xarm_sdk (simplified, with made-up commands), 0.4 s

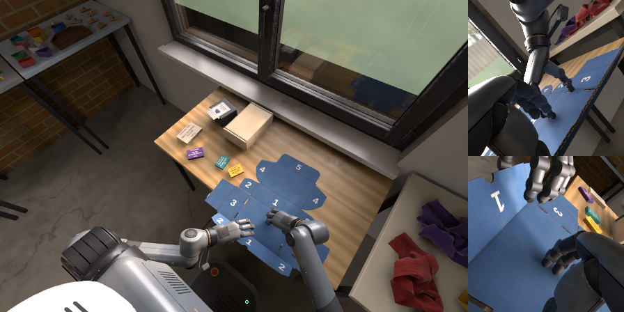R 466 -60 748, 5 1 -100, 1 100 1, 71, tips 17 2 123, 27 89 124, 6 90 125, -16 89 121. L 347 34 788, 39 -22 -90, -74 50 -44, 69, tips 18 -3 124, 27 -86 125, 6 -90 125, -16 -86 121. Base. Camera 235 -92 1672, 37 37 -85, 62 -78 -7
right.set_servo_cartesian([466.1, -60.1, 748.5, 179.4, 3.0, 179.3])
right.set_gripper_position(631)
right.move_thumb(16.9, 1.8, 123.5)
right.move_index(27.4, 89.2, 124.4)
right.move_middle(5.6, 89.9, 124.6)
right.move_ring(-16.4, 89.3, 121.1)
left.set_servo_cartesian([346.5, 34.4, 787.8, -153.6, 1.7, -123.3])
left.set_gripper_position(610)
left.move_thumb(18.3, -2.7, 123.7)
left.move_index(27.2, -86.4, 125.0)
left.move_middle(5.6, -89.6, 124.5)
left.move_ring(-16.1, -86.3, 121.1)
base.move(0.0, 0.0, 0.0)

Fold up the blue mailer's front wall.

right.set_servo_cartesian([465.4, -62.7, 728.4, 178.3, 2.4, 179.5])
right.set_gripper_position(496)
right.move_thumb(16.8, 10.1, 124.4)
right.move_index(27.7, 89.9, 125.1)
right.move_middle(5.6, 88.8, 124.6)
right.move_ring(-16.8, 89.5, 121.2)
left.set_servo_cartesian([397.0, 39.7, 804.3, -160.0, -0.3, -117.9])
left.set_gripper_position(289)
left.move_thumb(17.6, -22.4, 122.7)
left.move_index(26.9, -77.7, 124.8)
left.move_middle(5.6, -81.9, 124.0)
left.move_ring(-16.2, -83.9, 121.1)
